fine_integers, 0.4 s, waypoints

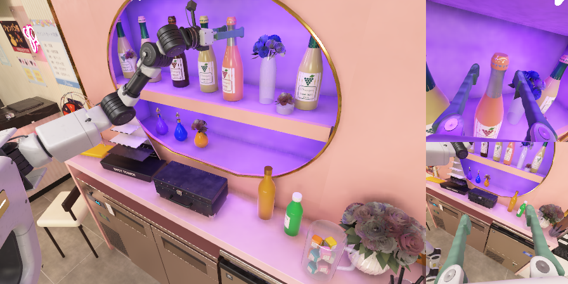R 422 -331 412, 40 89 -21, 87 -31 38, 124. L 839 447 702, 90 43 -3, 43 -90 0, 80. Camera 583 -468 843, 14 83 -55, 98 -21 -7
42237,-33097,41226,-15309,-14924,-16127,12400,83936,44708,70171,-20130,-4553,-19482,7977

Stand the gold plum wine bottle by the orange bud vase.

42158,-33117,41326,-15296,-14935,-16142,12400,83832,44695,70281,-20093,-4555,-19516,7994
